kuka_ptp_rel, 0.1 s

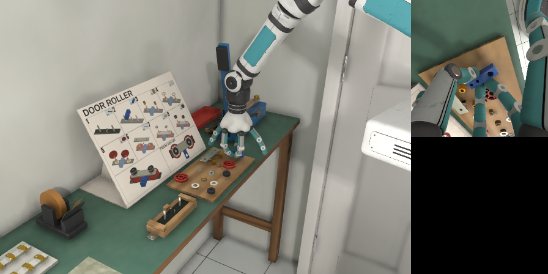R joints -8 59 87 0 34 -111, 639 82 29, 0 0 -100, -48 88 0, 15, tips 0 -14 146, 95 -31 142, 9 14 146, -9 14 146, -95 -31 142. Torso joints 770. Camera -153 959 665, 65 -61 -44, -68 -73 1

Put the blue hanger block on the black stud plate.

PTP_REL {A1 -1.73, A2 -1.43, A3 1.13, A4 -0.03, A5 0.25, A6 2.42}
GRIP(0.1)
